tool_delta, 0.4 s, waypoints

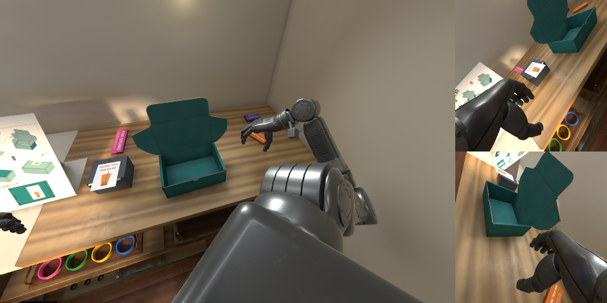R 125 440 448, -11 99 3, -93 -11 35, 74, tips 15 3 125, 21 91 126, 4 91 126, -13 92 121, -27 91 108. L -479 417 83, 2 99 14, -15 14 -98, 52, tips 15 -13 124, 21 -80 126, 4 -80 125, -12 -80 122, -27 -83 109. Base. Head -56 46. Camera 1370, 3 73 68, 100 -4 0

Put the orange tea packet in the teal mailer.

R344499529510497541522t501476493i500523493m500524494r500524495l499522488 L500500500500500500501t500500500i500500500m500500500r500500500l500500501 B500500500 E500500
